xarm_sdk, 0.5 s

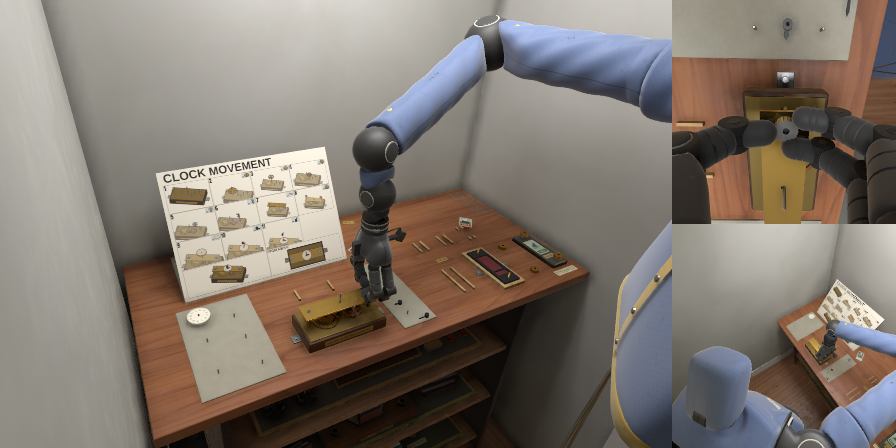R 629 -145 934, -1 0 -100, -83 56 1, 8, tips 0 -18 158, 15 16 160, -15 9 159. Base. Camera 293 612 1630, 42 -74 -53, -86 -52 4
arm.set_servo_cartesian([629.3, -145.2, 934.1, 179.7, -0.1, -124.4])
arm.set_gripper_position(45)
arm.move_thumb(0.0, -17.8, 157.5)
arm.move_index(15.2, 16.4, 159.6)
arm.move_middle(-15.2, 9.0, 159.0)
base.move(0.0, 0.0, 0.0)

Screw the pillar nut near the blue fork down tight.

arm.set_servo_cartesian([628.8, -147.1, 933.9, 179.9, -0.3, -163.4])
arm.set_gripper_position(0)
arm.move_thumb(0.0, -1.2, 147.4)
arm.move_index(15.2, 0.3, 151.6)
arm.move_middle(-15.2, -4.7, 151.7)
